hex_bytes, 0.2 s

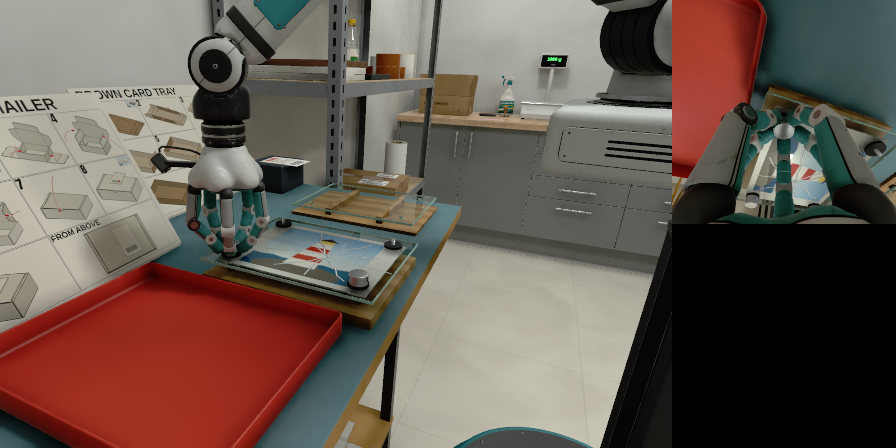R -154 252 598, 0 100 0, 87 0 50, 21, tips 0 -19 146, 17 -6 146, 11 15 146, -11 15 146, -18 -6 145. Base. Camera 315, 1 34 94, 100 -3 0

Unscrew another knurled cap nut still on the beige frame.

8008008007FA7FC3D4F6D8008137F77E58097F27EF7ED7F280F7EB7F181C8077F2800800800
